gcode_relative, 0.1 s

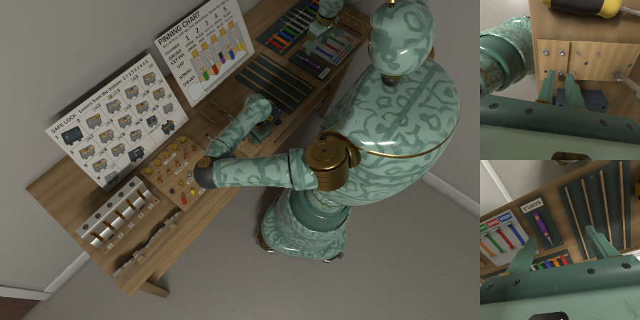R 370 -305 1048, 0 0 -100, 17 99 0, 83. L 342 122 904, 0 0 -100, 98 -19 0, 18. Base. Camera 28 653 1950, 25 -37 -89, -78 -63 4

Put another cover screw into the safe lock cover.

T2 G91 G1 X-0.2 Y0.2 Z-3.9
